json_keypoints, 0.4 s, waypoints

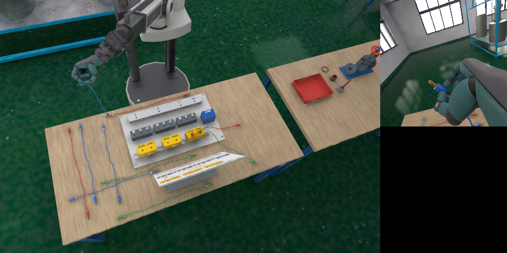R 629 -502 1352, 74 -37 -57, -40 -91 7, 0, tips 18 36 105, 19 58 105, 7 32 71, -8 29 65, -18 31 58. Base. Camera 1344 -370 2276, -38 23 -90, 35 93 9
{"arm": {"points": [540.5, -457.5, 1419.8, 633.0, -492.6, 1351.1, 625.0, -510.9, 1352.5], "thumb": [18.2, 35.8, 104.7], "index": [18.7, 58.4, 104.6], "middle": [6.9, 32.3, 71.4], "ring": [-8.3, 29.5, 64.8], "little": [-17.6, 31.1, 57.6]}, "base": [0.0, 0.0, 0.000]}

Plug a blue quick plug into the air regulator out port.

{"arm": {"points": [538.1, -457.4, 1420.6, 630.6, -492.6, 1352.0, 622.6, -510.9, 1353.4], "thumb": [18.4, 40.7, 101.0], "index": [19.3, 54.4, 102.8], "middle": [6.9, 32.4, 71.2], "ring": [-8.8, 29.9, 63.3], "little": [-16.8, 31.1, 58.6]}, "base": [-0.1, 0.0, 0.000]}
